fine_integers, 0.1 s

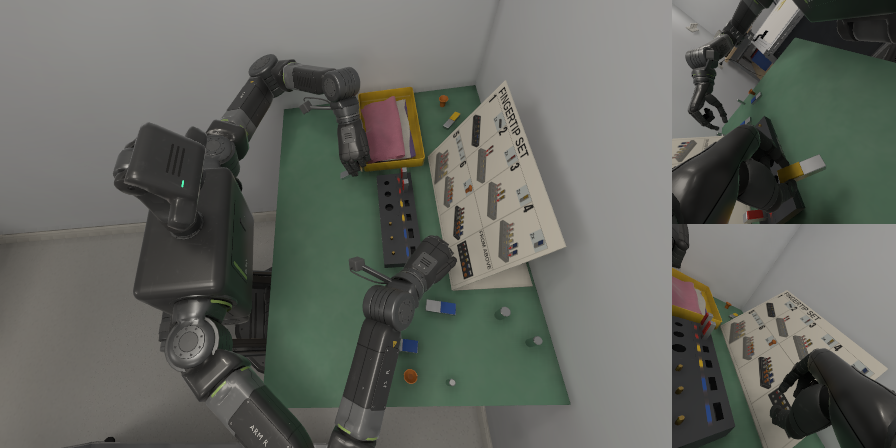R 535 -68 131, 32 30 -90, 66 61 44, 9, tips 15 30 124, 15 64 125, 6 44 74, -10 40 66, -21 39 59. L 392 220 107, 16 -1 -99, 12 99 1, 6, tips 15 -32 124, 16 -62 125, 7 -45 62, -10 -42 56, -22 -41 51. Base. Camera 394 -324 846, -9 46 -89, 99 -9 -14
53543,-6848,13107,11621,26516,6107,912,1527,2973,12381,1531,6412,12509,580,4359,7392,-981,4004,6596,-2118,3892,5949,39163,22046,10726,1729,29776,-56,630,1496,-3242,12399,1550,-6224,12511,671,-4519,6243,-1011,-4210,5618,-2184,-4129,5079,0,0,0

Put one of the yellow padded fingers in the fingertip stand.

53545,-6847,13107,11619,26513,6109,943,1569,3029,12387,1501,6414,12508,568,4349,7390,-988,4036,6532,-2093,3886,5955,39901,20765,11574,1632,28308,-240,0,1603,-4448,12013,1731,-5063,12160,669,-4522,6235,-1059,-4160,5677,-2144,-4131,5066,5,-5,-2
